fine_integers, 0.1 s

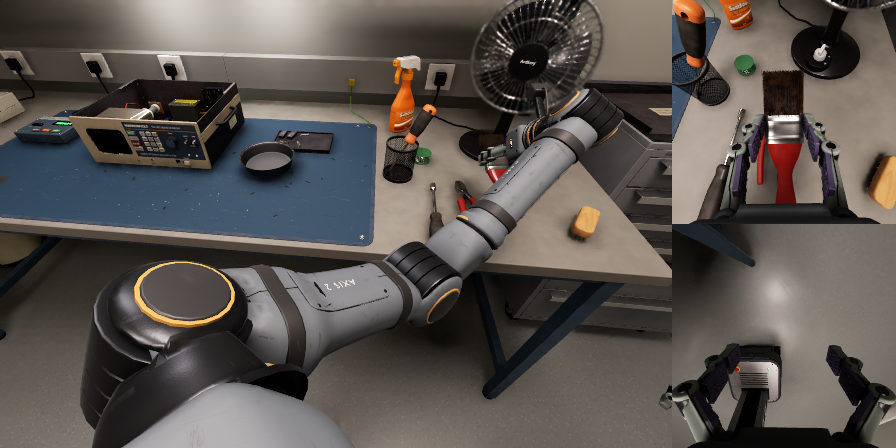R 641 -217 765, 0 0 -100, 0 -100 0, 106. L 733 287 991, 46 54 -71, 77 -64 2, 50. Camera 107 64 1342, 45 56 -69, 78 -62 0
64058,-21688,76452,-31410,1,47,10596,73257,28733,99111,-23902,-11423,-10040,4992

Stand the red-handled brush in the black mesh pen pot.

64058,-21697,76454,-31417,1,17,10597,71365,34752,103209,-21880,-11710,-11612,3532
